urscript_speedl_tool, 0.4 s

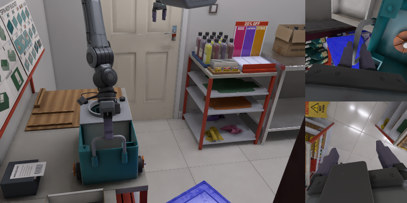R 65 407 2039, 0 100 0, 70 0 72, 94. L -133 564 765, 11 84 -53, -17 54 82, 20. Base. Camera 795, 2 48 88, 100 -4 0

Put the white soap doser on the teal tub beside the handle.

speedl(in_tool([0.000, 0.000, 0.000, 0.00, 0.00, 0.00]), a=5) # right
rq_move(0) # right
speedl(in_tool([0.005, 0.095, -0.119, -0.08, -0.02, -0.01]), a=5) # left
rq_move(97) # left
set_base([0.000, 0.000, 0.000])
